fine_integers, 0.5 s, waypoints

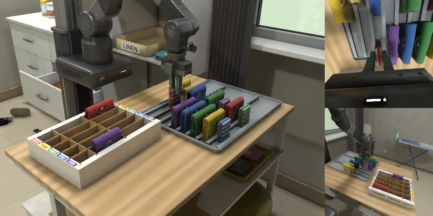R 600 -63 135, 0 0 -100, 100 1 0, 17. Base. Camera 1324 -944 638, -59 66 -45, 74 67 1
59981,-6255,13466,22044,22369,-42,1748,0,0,0

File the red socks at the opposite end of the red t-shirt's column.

57570,-13033,20364,22054,22372,-49,1532,-9,22,2
